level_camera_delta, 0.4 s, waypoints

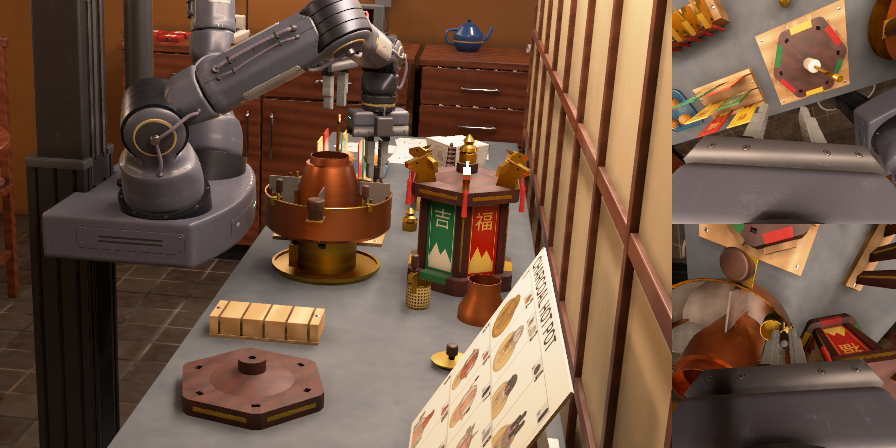R 93 471 1965, 0 100 -1, 96 1 28, 12. L 11 390 2268, 0 100 0, -52 0 -85, 44. Base. Camera 651, 1 28 96, 100 -4 0

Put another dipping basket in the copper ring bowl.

R500501500500500499524 L500500500 B500500500
